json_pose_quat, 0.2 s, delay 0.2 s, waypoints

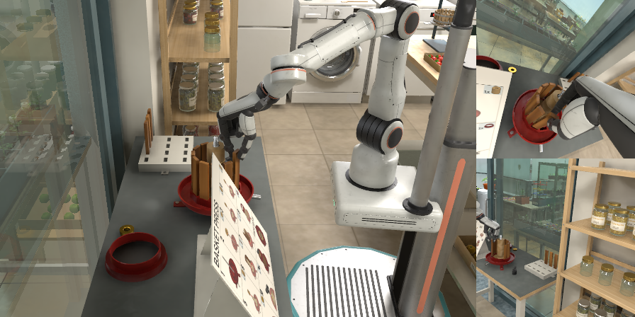R 497 249 200, -1 1 -100, 91 -42 -1, 0, tips 21 51 176, 23 78 178, 9 64 89, -14 60 80, -31 59 72. Base. Camera 388 1469 870, 7 -87 -49, -99 -10 2
{"arm": {"position": [0.497, 0.249, 0.200], "rotation": [0.007, -0.842, -0.539, 0.002], "gripper": 0.000, "thumb": [0.021, 0.051, 0.176], "index": [0.023, 0.078, 0.178], "middle": [0.009, 0.064, 0.089], "ring": [-0.014, 0.060, 0.080], "little": [-0.031, 0.059, 0.072]}, "base": [0.000, 0.000, 0.000]}

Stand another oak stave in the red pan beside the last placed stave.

{"arm": {"position": [0.498, 0.249, 0.194], "rotation": [0.004, -0.840, -0.542, 0.000], "thumb": [0.022, 0.059, 0.174], "index": [0.024, 0.070, 0.175], "ring": [-0.015, 0.060, 0.080], "little": [-0.030, 0.059, 0.072]}}
